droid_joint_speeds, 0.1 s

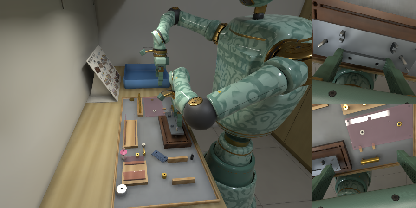R joints 117 46 -114 122 123 -89 98, 401 -189 210, 0 0 -100, 1 -100 0, 110. L joints 73 13 -92 110 105 -112 -47, 331 -1 79, -4 2 -100, -2 -100 -2, 70. Torso joints 339. Base. Camera 528 703 570, -11 -86 -49, -99 11 3

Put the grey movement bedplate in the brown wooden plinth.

[0.00, 0.00, 0.00, 0.00, 0.00, 0.00, 0.00, 0.00, -0.06, 0.00, -0.02, -0.03, -0.08, 0.03, -0.03, 0.47, 0.000, 0.000, 0.000, 0.00]
